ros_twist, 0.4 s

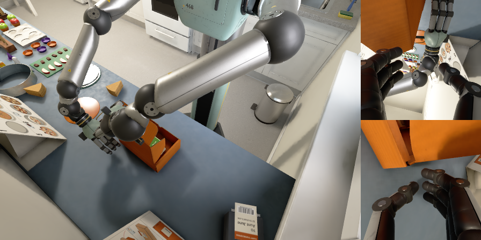R 660 -69 912, -7 70 -71, 28 70 66, 4, tips 0 -12 145, 23 10 147, 0 10 146, -23 10 146. L 649 -9 1148, -14 -70 -70, 99 -5 -15, 59, tips 0 39 145, 23 -38 147, 0 -37 147, -23 -37 147. Base. Camera 818 382 1672, -48 -32 -81, -59 81 3

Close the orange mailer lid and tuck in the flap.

right_twist: {linear: {x: -0.004, y: 0.001, z: 0.000}, angular: {x: 0.00, y: 0.00, z: 0.00}}
right_gripper: {position: 0.004}
right_thumb: {thumb_x: 0.000, thumb_y: 0.000, thumb_z: 0.000}
right_index: {index_x: 0.000, index_y: 0.000, index_z: 0.000}
right_middle: {middle_x: 0.000, middle_y: 0.000, middle_z: 0.000}
right_ring: {ring_x: 0.000, ring_y: 0.000, ring_z: 0.000}
left_twist: {linear: {x: -0.013, y: 0.000, z: -0.001}, angular: {x: 0.00, y: 0.00, z: 0.00}}
left_gripper: {position: 0.059}
left_thumb: {thumb_x: 0.000, thumb_y: 0.000, thumb_z: 0.000}
left_index: {index_x: 0.000, index_y: 0.000, index_z: 0.000}
left_middle: {middle_x: 0.000, middle_y: 0.000, middle_z: 0.000}
left_ring: {ring_x: 0.000, ring_y: 0.000, ring_z: 0.000}
cmd_vel: {linear: {x: 0.000, y: 0.000}, angular: {z: 0.000}}
